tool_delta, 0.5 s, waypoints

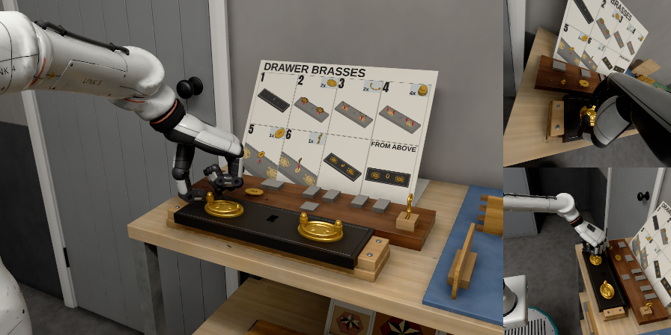R -92 412 881, -1 100 0, 87 1 50, 7, tips 24 46 155, 25 87 156, 9 62 105, -14 57 94, -30 55 85. Base. Camera 471, -1 37 93, 100 3 0

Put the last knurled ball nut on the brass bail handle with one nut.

R518511480500500482501t500500500i499500500m499500500r500501498l500500500 B500500500
